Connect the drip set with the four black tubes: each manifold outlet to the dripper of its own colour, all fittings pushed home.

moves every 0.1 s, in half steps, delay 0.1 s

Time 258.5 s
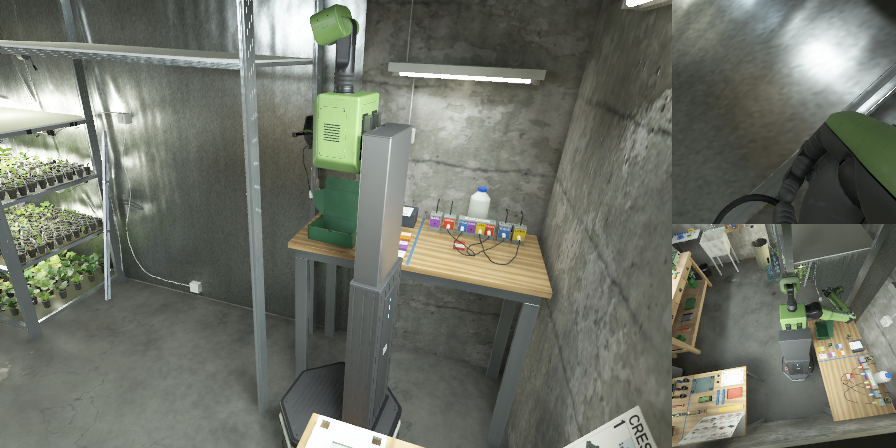C524 R472610734506588547478456587000t518538607i520552609m506545563r490543556e548594694

R454448472516466512500
R454450470514468512500
R460458473511472509500
R469468478509478507500
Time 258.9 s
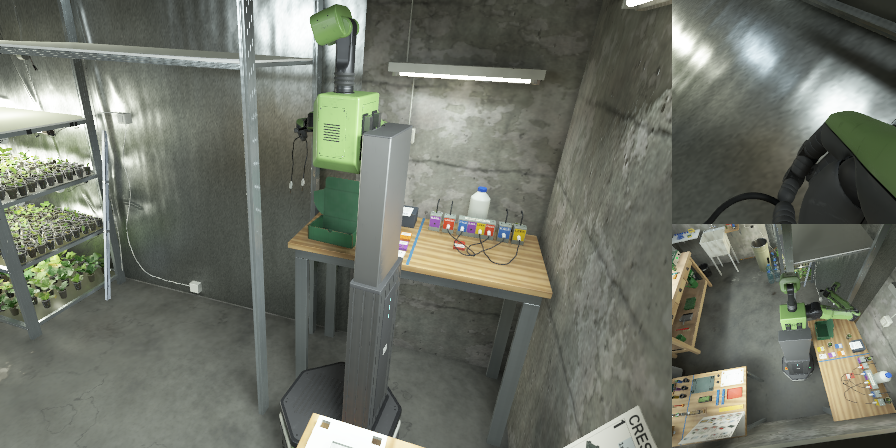C524 R462599728487582555463444574000t518538607i520552609m506545563r490543556e551585698

R482482486504488503500
hold
hold
hold
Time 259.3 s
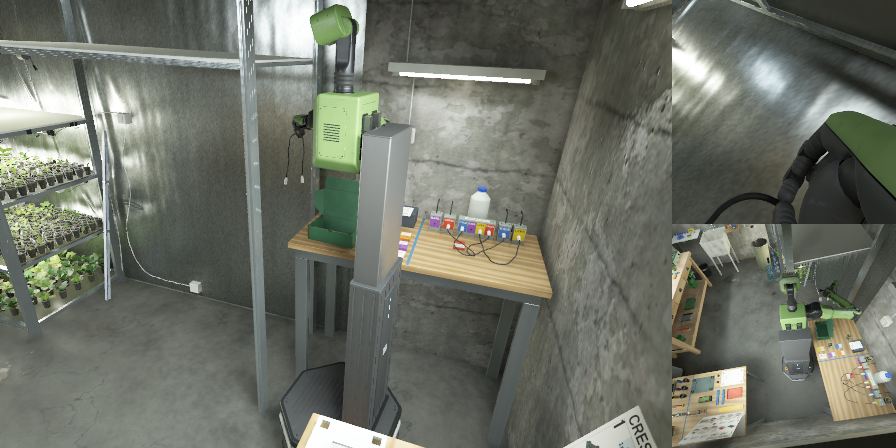C524 R459596726481580556458442570000t518538607i520552609m506545563r490543556e551581699

hold
hold
hold
hold
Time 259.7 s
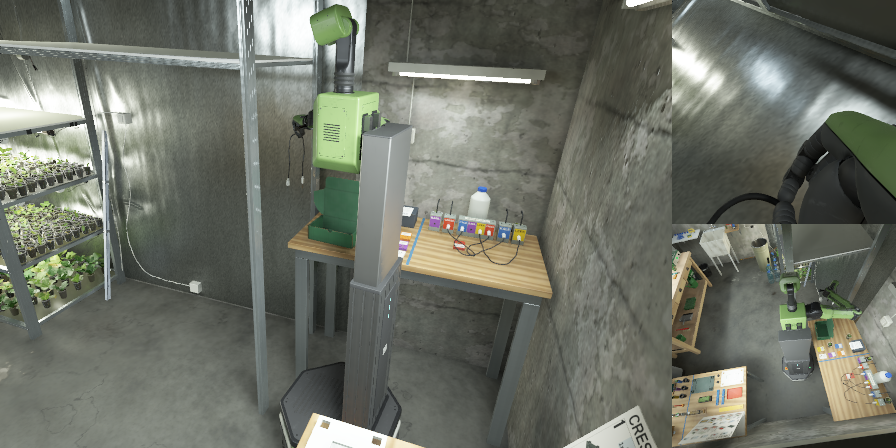C524 R459596726481580556458442570000t518538607i520552609m506545563r490543556e551581699

hold
hold
hold
hold
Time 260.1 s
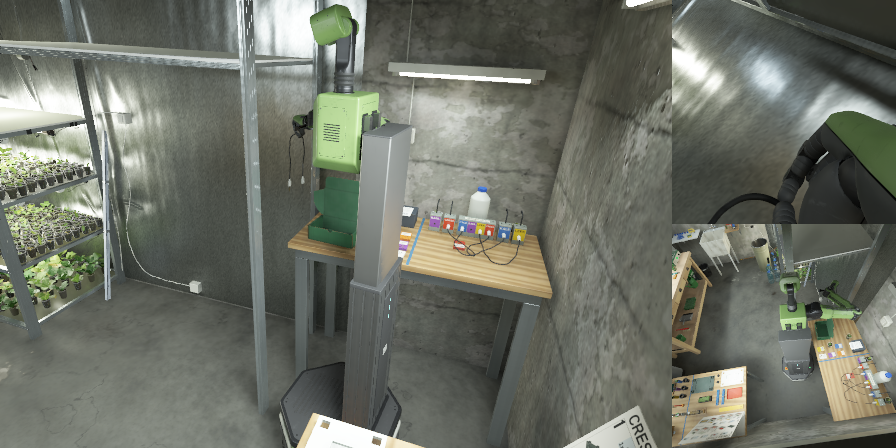C524 R459596726481580556458442570000t518538607i520552609m506545563r490543556e551581699

hold
hold
hold
hold
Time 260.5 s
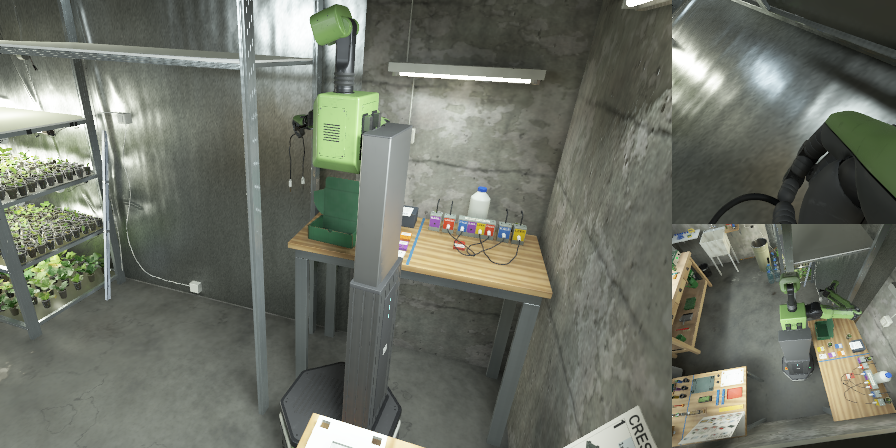C524 R459596726481580556458442570000t518538607i520552609m506545563r490543556e551581699

hold
hold
hold
hold
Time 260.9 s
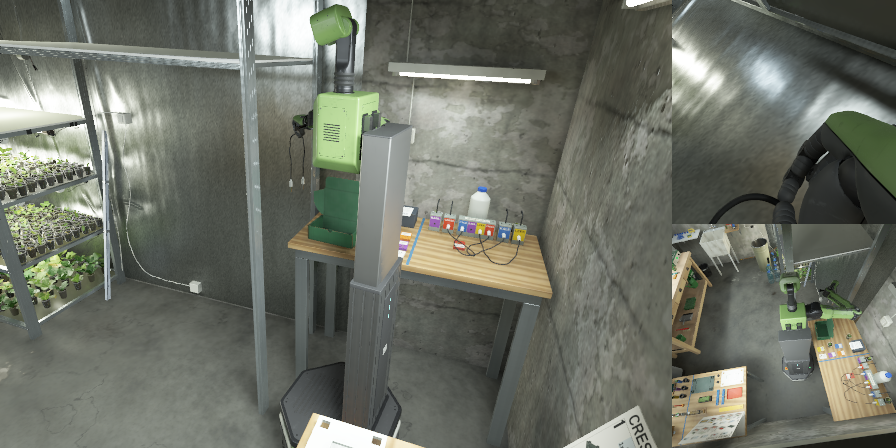C524 R459596726481580556458442570000t518538607i520552609m506545563r490543556e551581699

hold
hold
hold
B498500495
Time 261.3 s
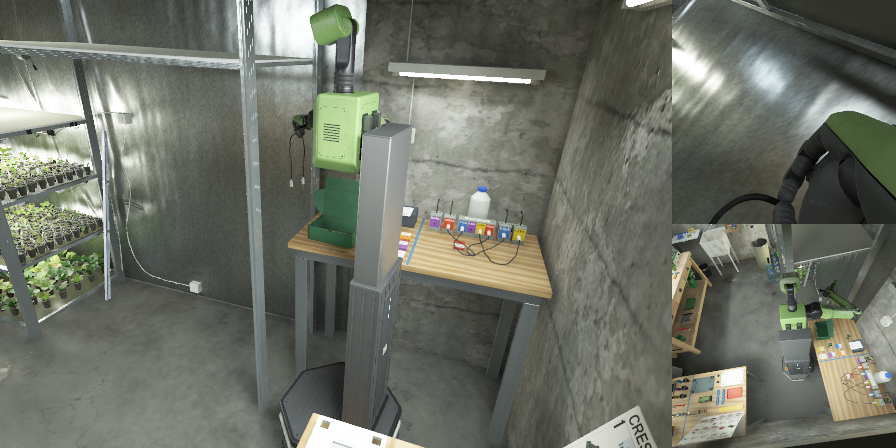C524 R459596726481580556458442570000t518538607i520552609m506545563r490543556e551581699

B496500486
B492500474
R506498499 B489500463
B486501453
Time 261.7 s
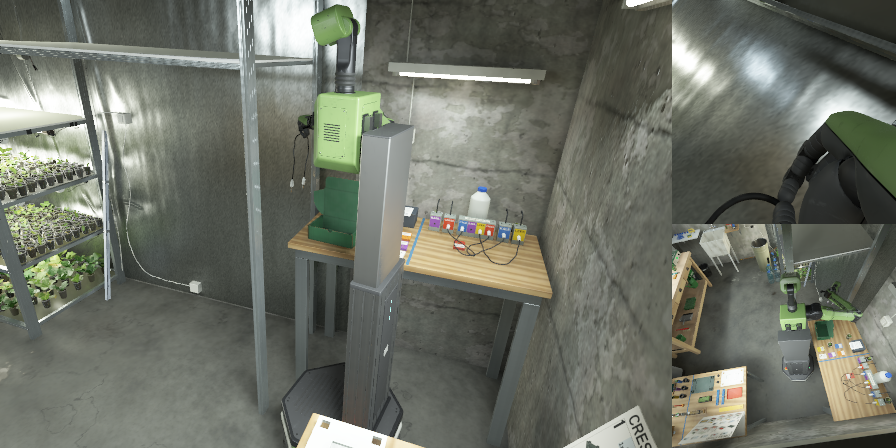C524 R467596728484581557462442572000t518538607i520552609m506545563r490543556e556581698

B483501444
R504500498 B481501437
B479501431
B477502424
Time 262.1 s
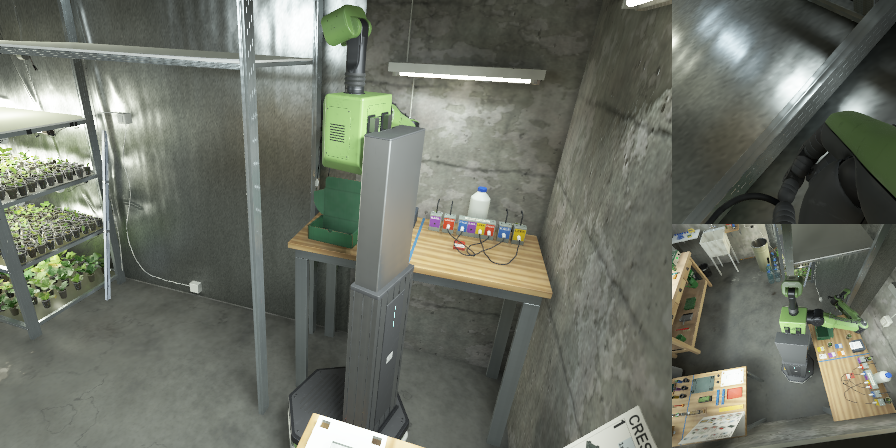C524 R500596731494580559474441577000t518538607i520552609m506545563r490543556e581580688

B476502420
B475502418
B474502417
B474502416
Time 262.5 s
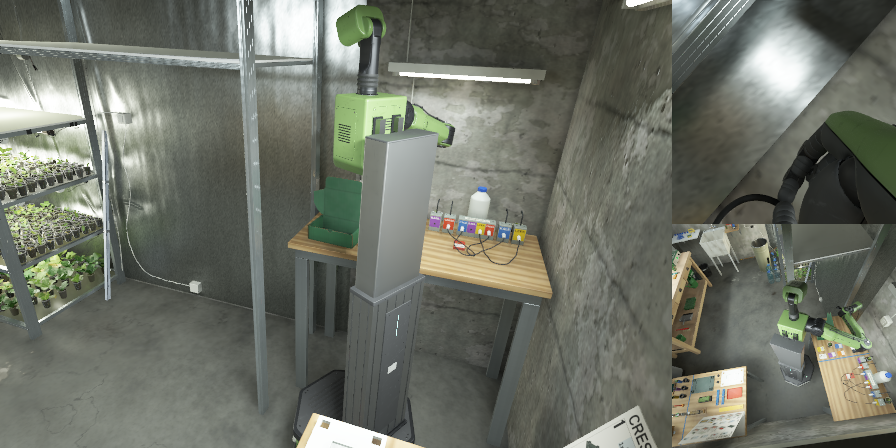C524 R545596727507580559493441581000t518538607i520552609m506545563r490543556e612579666

B475502418
B476502421
B477502425
B479502430
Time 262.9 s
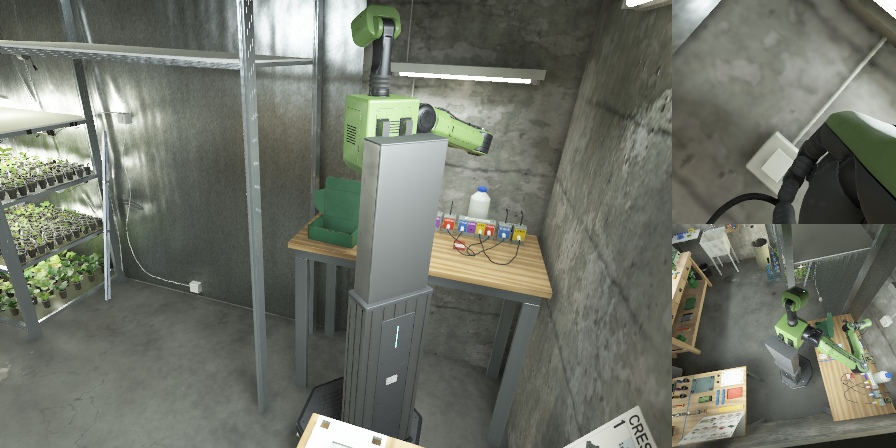C524 R587596711521580556512441580000t518538607i520552609m506545563r490543556e639579636

B481502438
B483501446
R496500502500500500500 B486501455
B489501464
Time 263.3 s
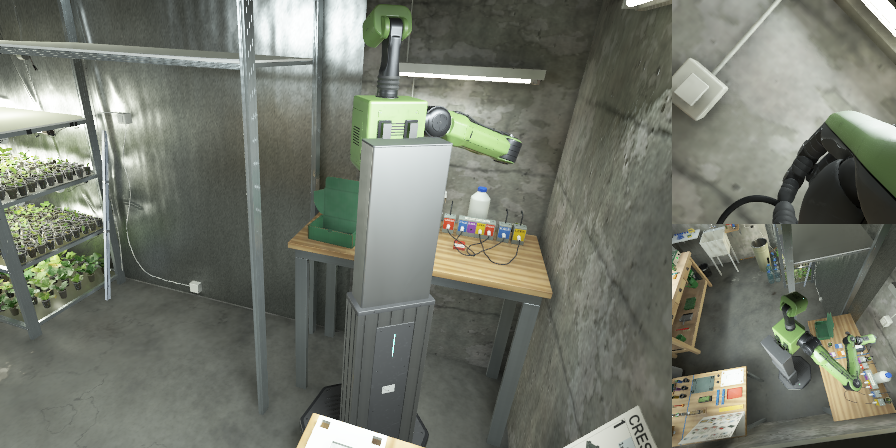C524 R616596693530580551525441577000t518538607i520552609m506545563r490543556e655579609

B493501474
B496501485
R497500504
hold
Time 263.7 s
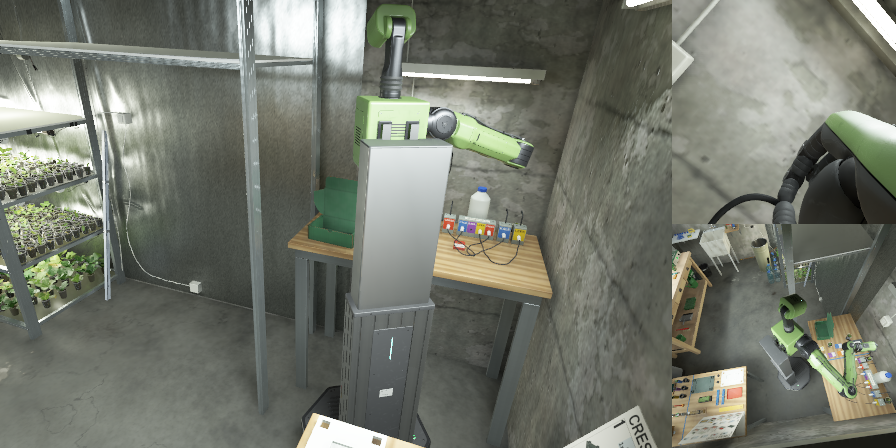C524 R626596686533580549530441575000t518538607i520552609m506545563r490543556e660580597

hold
hold
R500498498
hold
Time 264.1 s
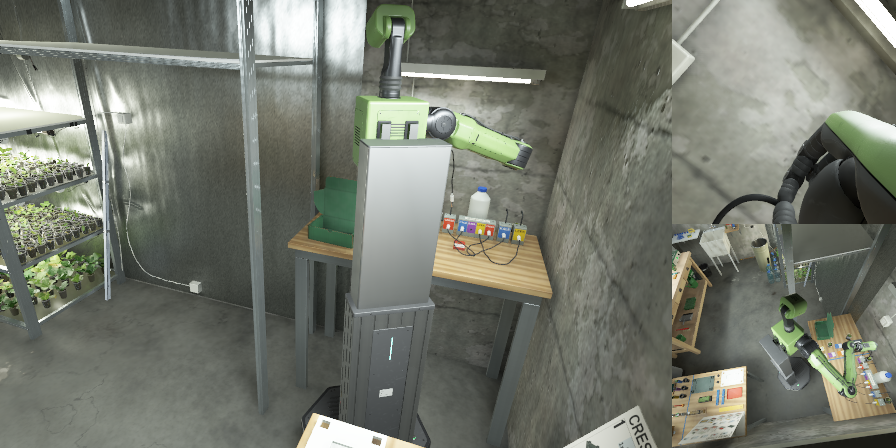C524 R625596686533580549531442575000t518538607i520552609m506545563r490543556e660581597

hold
hold
B500500500
hold
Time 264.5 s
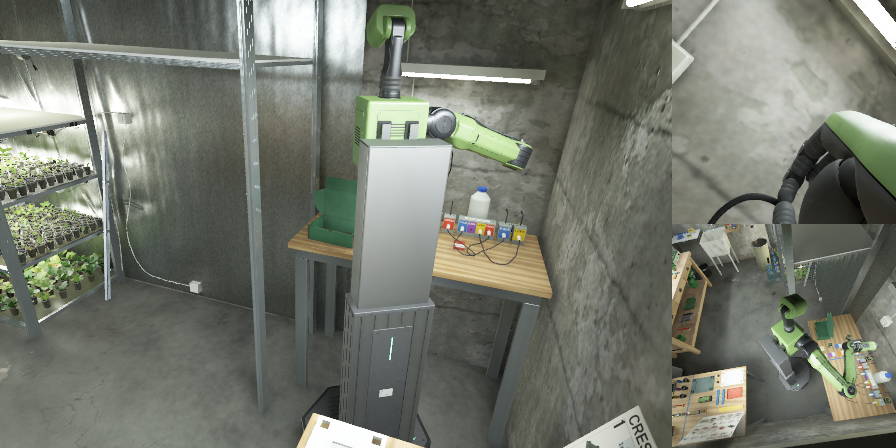C524 R626596686533580549531441575000t518538607i520552609m506545563r490543556e660581597

hold
hold
hold
hold
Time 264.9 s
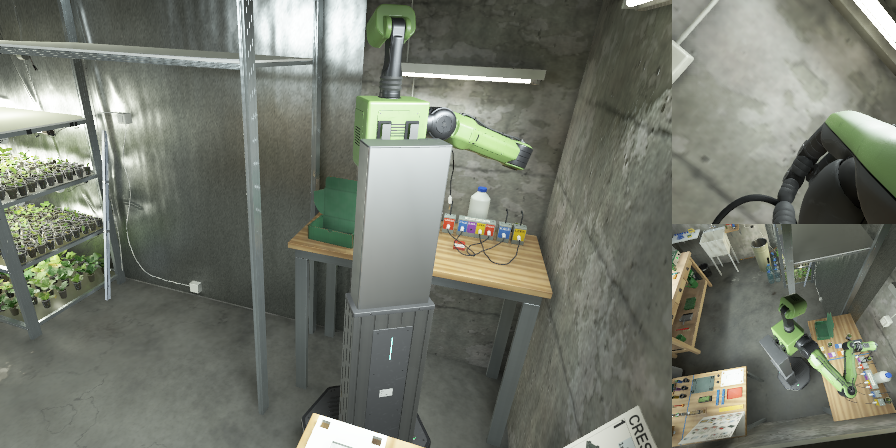C524 R626596686533580549531441575000t518538607i520552609m506545563r490543556e660581597

hold
hold
hold
hold
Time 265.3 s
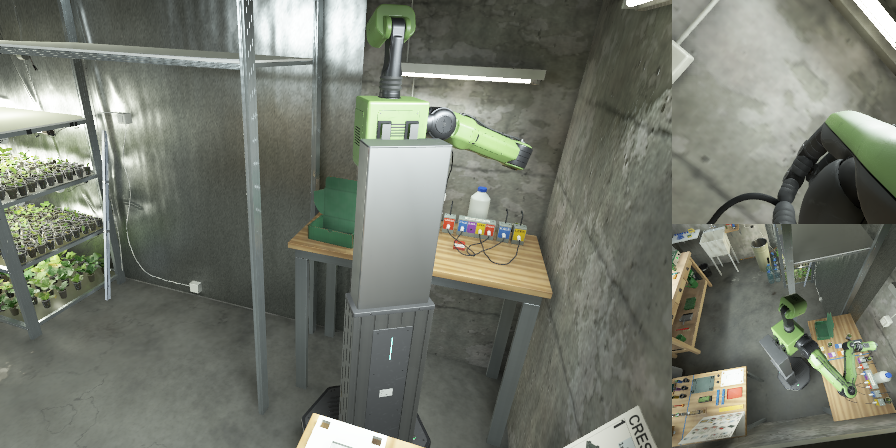C524 R626596686533580549531441575000t518538607i520552609m506545563r490543556e660581597

hold
hold
hold
hold
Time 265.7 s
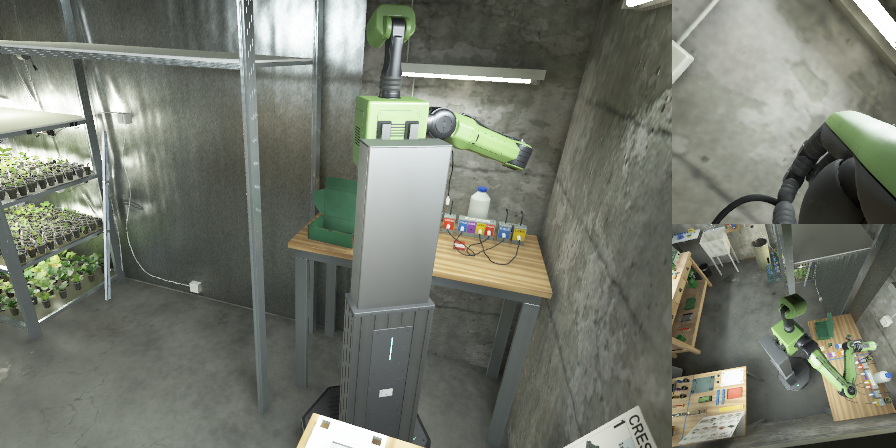C524 R626596686533580549531441575000t518538607i520552609m506545563r490543556e660581597

hold
hold
hold
hold
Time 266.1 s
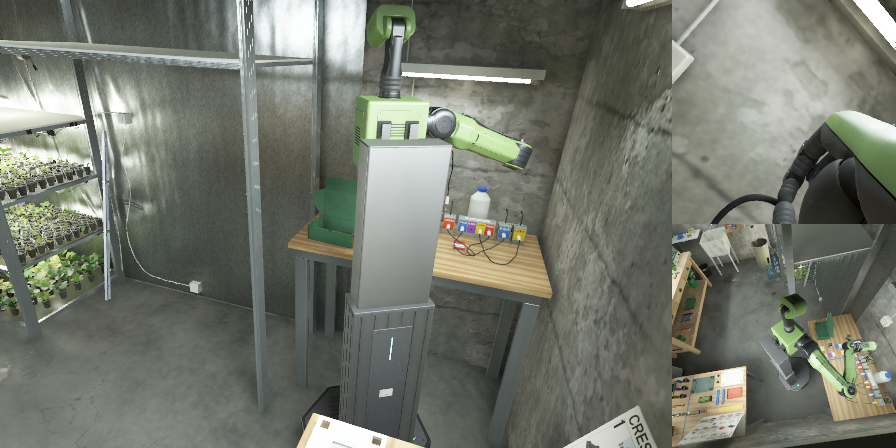C524 R626596686533580549531441575000t518538607i520552609m506545563r490543556e660581597

hold
hold
hold
hold
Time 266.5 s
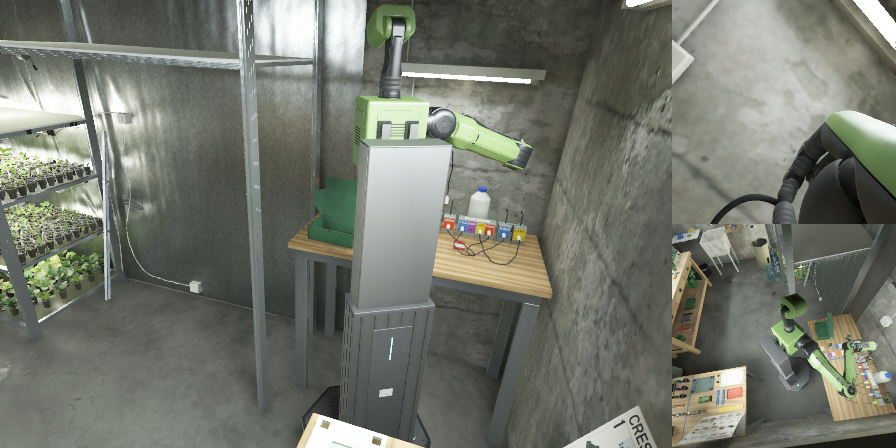C524 R626596686533580549531441575000t518538607i520552609m506545563r490543556e660581597

hold
hold
hold
hold
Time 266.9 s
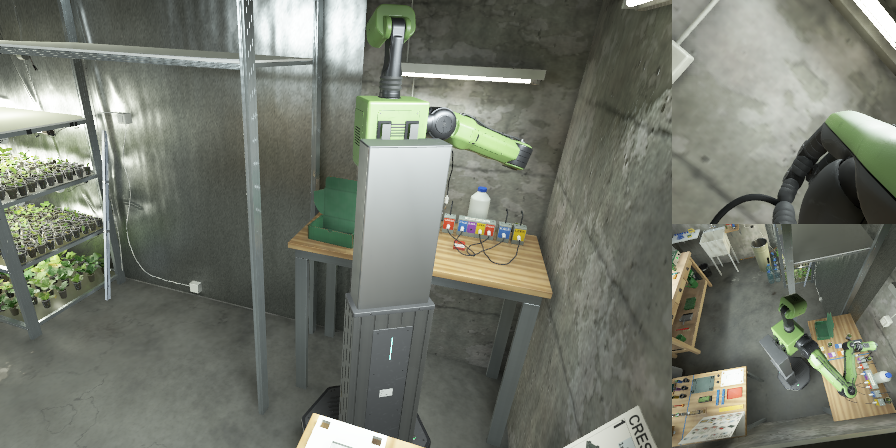C524 R626596686533580549531441575000t518538607i520552609m506545563r490543556e660581597

hold
hold
hold
hold
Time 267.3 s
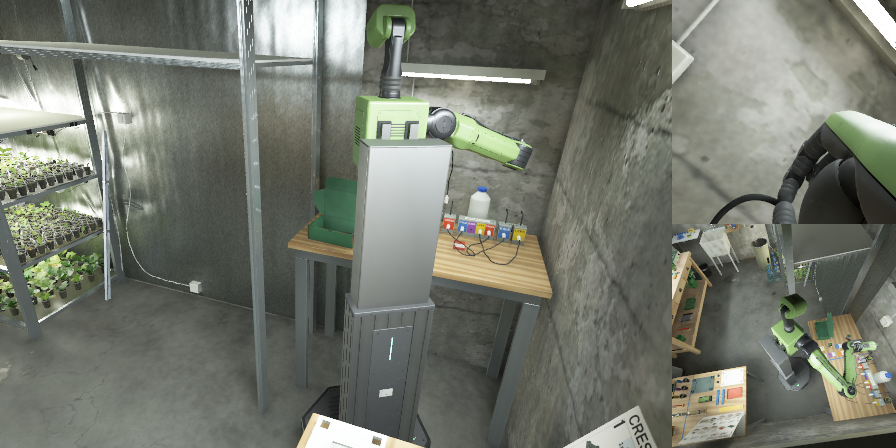C524 R626596686533580549531441575000t518538607i520552609m506545563r490543556e660581597

hold
hold
hold
hold
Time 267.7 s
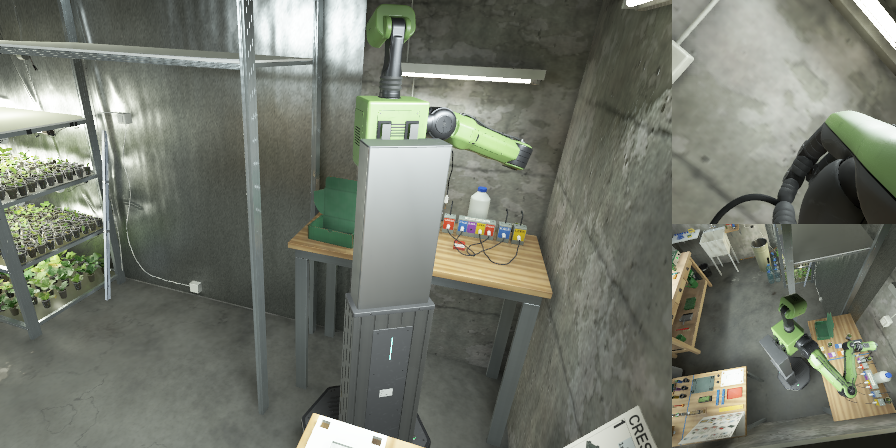C524 R626596686533580549531441575000t518538607i520552609m506545563r490543556e660581597

hold
R493520505497496504500
R483540510495492509500
R477560511491488511500
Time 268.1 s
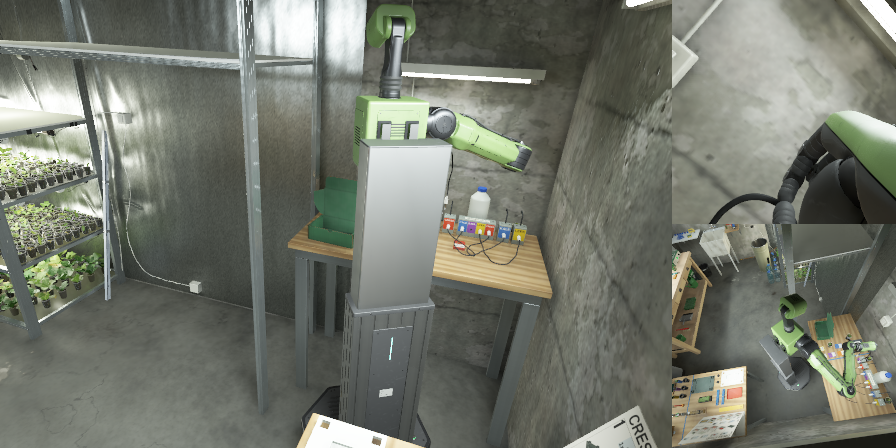C524 R625599687531582549530443576000t518538607i520552609m506545563r490543556e659582596

R475568509489488511500
R480576499487492512500
R484576488487496512500
R487576473485496508500
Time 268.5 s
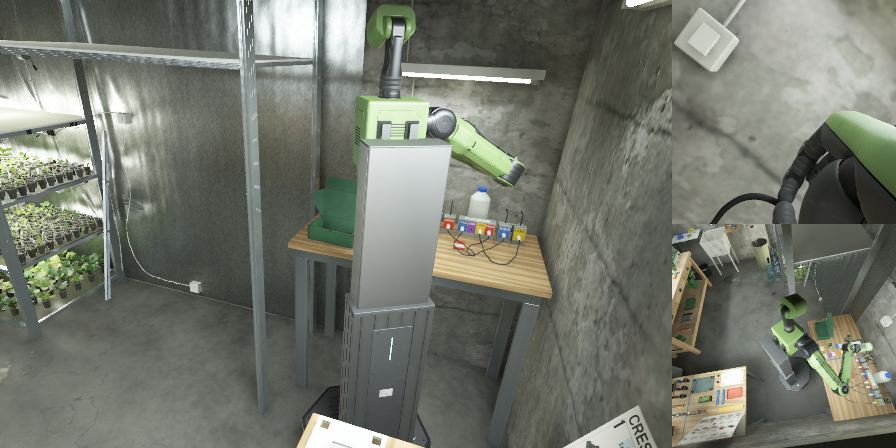C524 R620613688521587544529451582000t518538607i520552609m506545563r490543556e654595593

R485570464485496506500
R484566456485498506500
R482562450484498504500
R481558444482494502500
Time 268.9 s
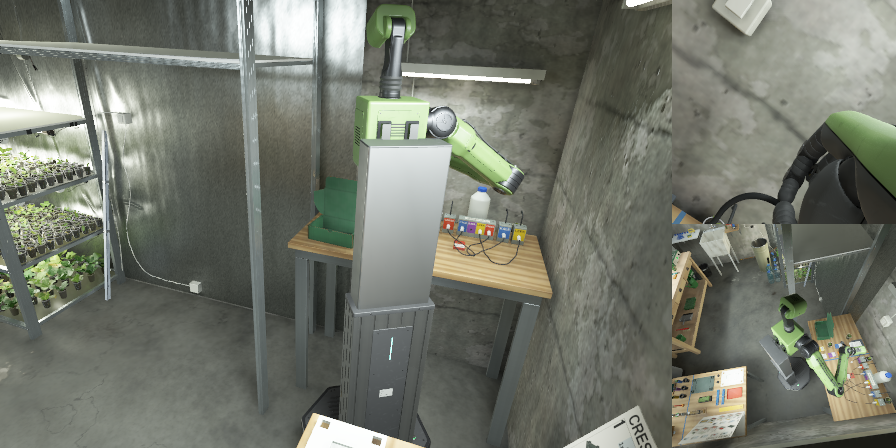C524 R617628680516592535530462587000t518538607i520552609m506545563r490543556e652600587

R479554442484494502500
R478554440484492502500
R478554440484492502500
R481558444484492502500
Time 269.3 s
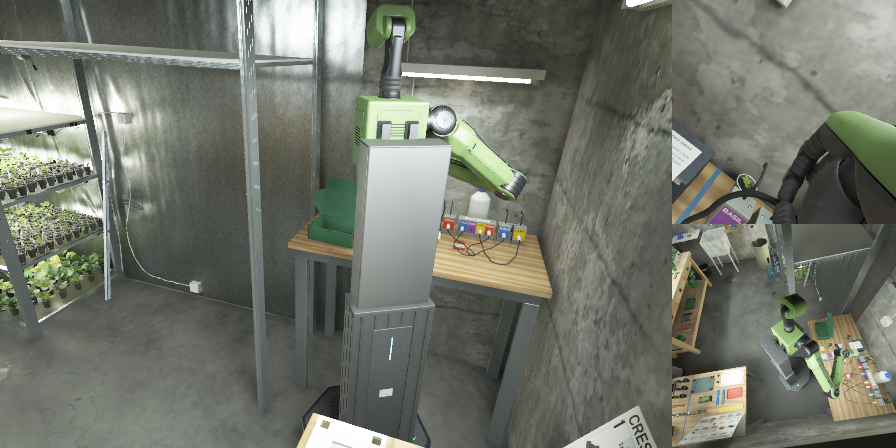C524 R613639668513596524526473593000t518538607i520552609m506545563r490543556e651602579

R481562448484492504500
R481564448485492506500
R481562448487492506500
R483562448487492506500
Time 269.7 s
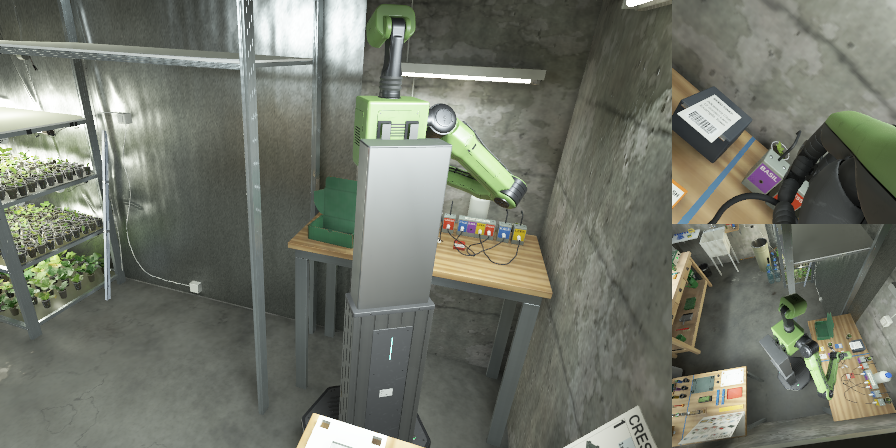C524 R609651657509599514521484597000t518538607i520552609m506545563r490543556e649606570

R483564448487492506500
R484564450489492507500
R484562450489492507500
R483560448491494507500
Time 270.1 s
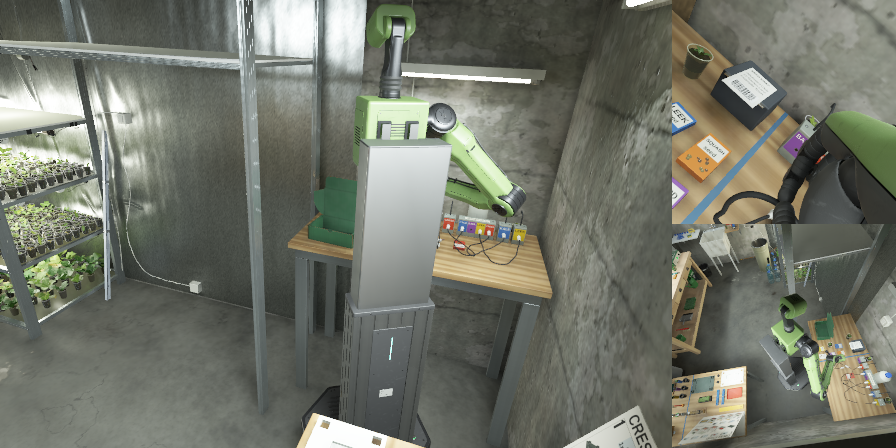C524 R606664646504600506516493599000t518538607i520552609m506545563r490543556e644609560

R483562448491496507500
R483564448491498509500
R484562450491500507500
R483562448491500507500
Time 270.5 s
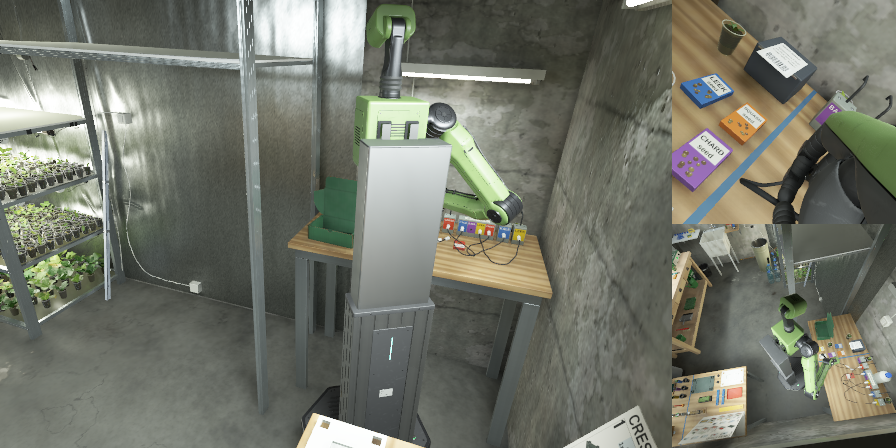C524 R602677635498600499513501599000t518538607i520552609m506545563r490543556e638612550

R483560448491500507500
R483562448491504507500
R486562449489506505500
R484560452489508505500
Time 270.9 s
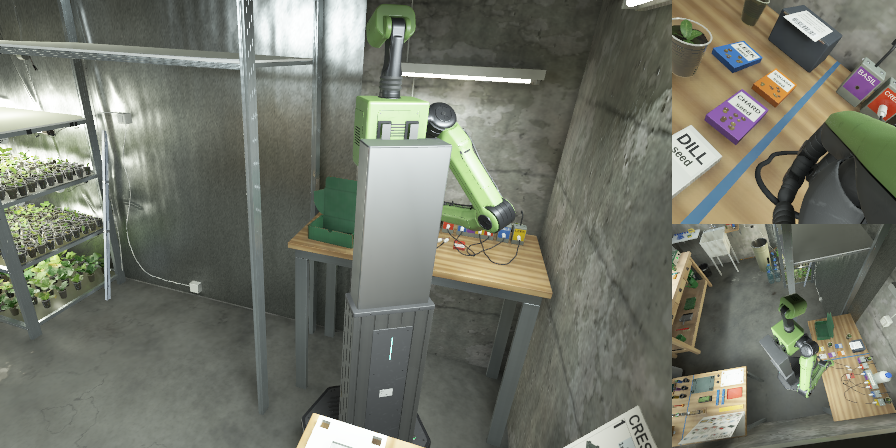C524 R599690625493600493515508599000t518538607i520552609m506545563r490543556e629615541

R484556454489506505500
R485546462491506505500
R488534469492504503500
R492518483496502502500
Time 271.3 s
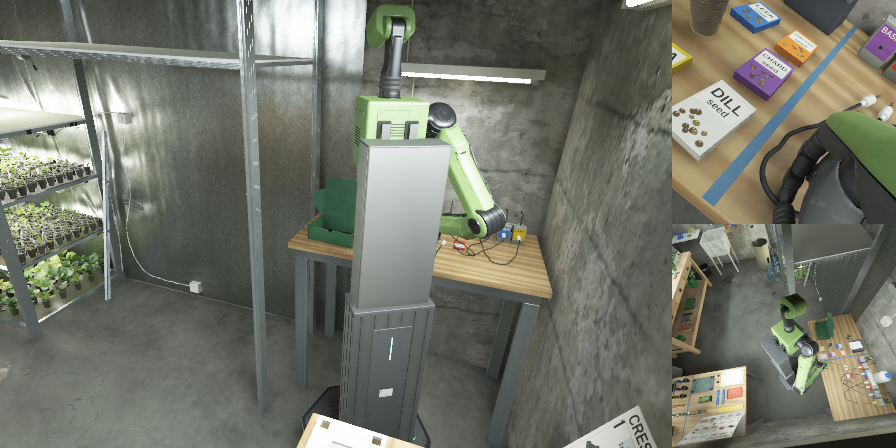C524 R596701616490598486519516597000t518538607i520552609m506545563r490543556e620618536

hold
hold
hold
R500498498t501509494i501492494m500500501r500500501
Rt501502497i500500497m500499505r500499504
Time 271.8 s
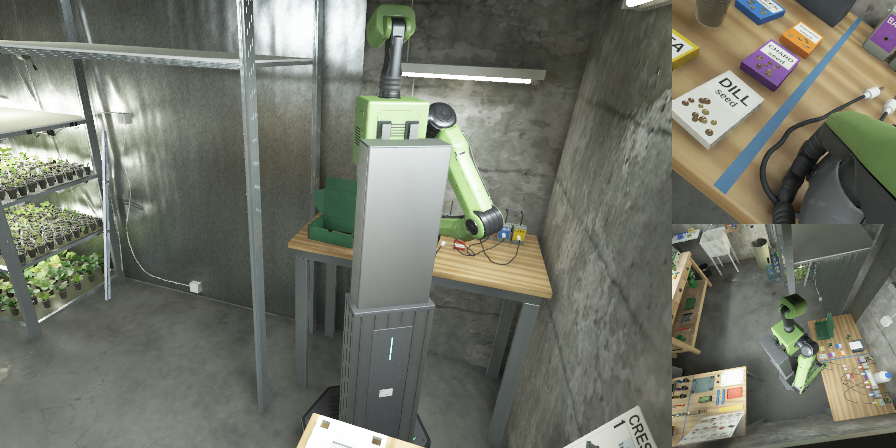C524 R595702614489598485519517597000t518538607i520552609m506545563r490543556e618619534

Rt500494500i498509499m500499509r500499505
Rt499491500i498513500m500501508r500497507
Rt499489501i497513501m500500506r500498507
R498496500500502500500t500494500i499506500m500500502r500499505
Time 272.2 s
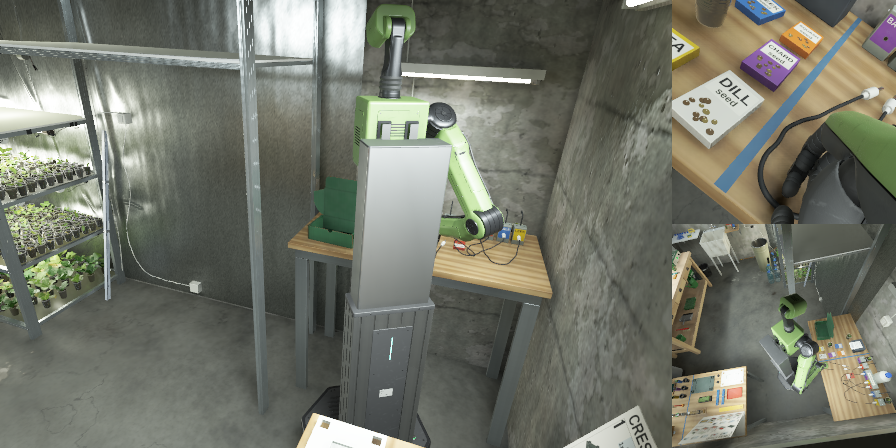C524 R595702614489598485519517597006t518532607i518562608m506545571r490540562e619618534

R500476500498508502500m500499502
R504456503497516504500
R516444512494526503500
R525444521494534501500m500500501
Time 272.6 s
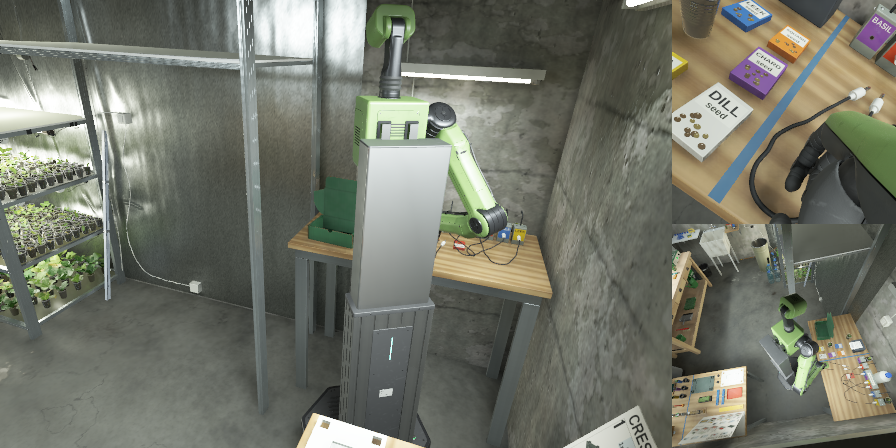C524 R595696614486598485526519595012t518528607i518566608m506544574r490540566e621617534

R530448526494538499500
R530454526496536499500
R518470518498524498500
hold
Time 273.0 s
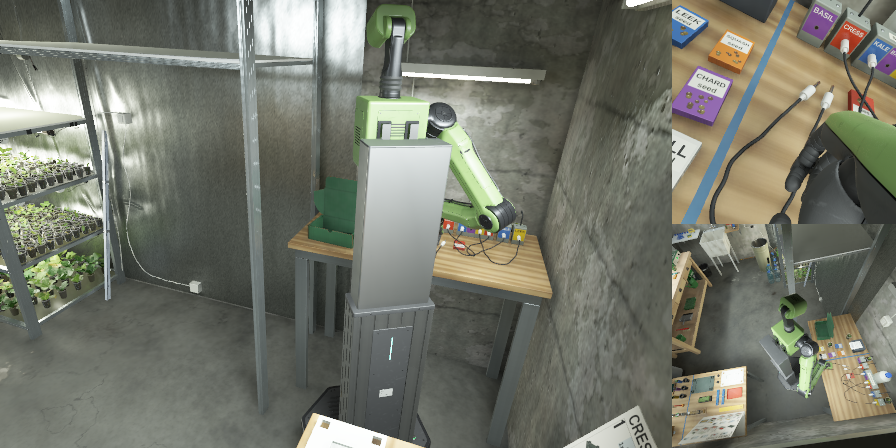C524 R601686619482597485549522584012t518528607i518566608m506544574r490540566e629615540

hold
hold
Rt500500501i500501502m500500501
Rt500494509i499509511m499501512
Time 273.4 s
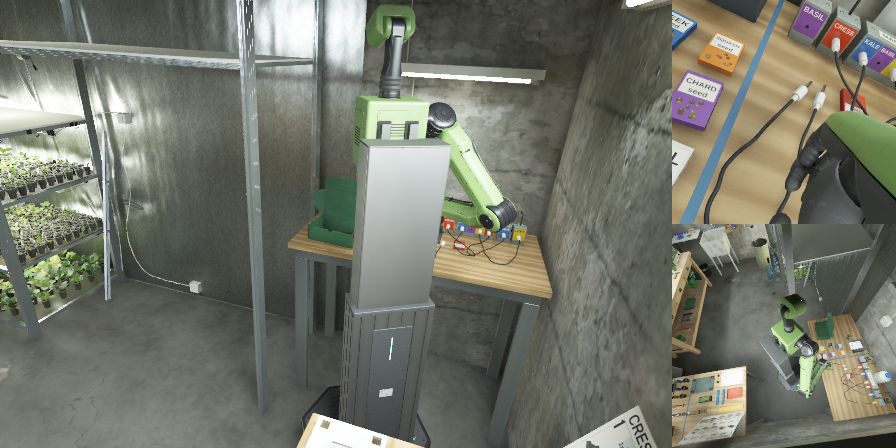C524 R601685620482597485551522583012t518528607i518566608m506544574r490540566e630615541

Rt501479517i500523517m498511532
Rt500469516i504534514m499539547
Rt498467508i504528506m501559538
Ri506514501m502547519
